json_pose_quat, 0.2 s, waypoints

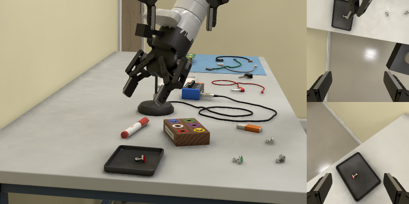R 530 203 942, 32 54 -78, 86 -51 0, 85. L 432 329 1099, 1 -1 -100, -96 -29 -1, 85. Camera 270 1121 1170, 24 -94 -25, -97 -26 2
{"right": {"position": [0.530, 0.203, 0.942], "rotation": [0.163, -0.820, -0.465, -0.290], "gripper": 0.085}, "left": {"position": [0.432, 0.329, 1.099], "rotation": [0.001, 0.802, -0.597, 0.008], "gripper": 0.085}}

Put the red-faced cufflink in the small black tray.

{"done": true}
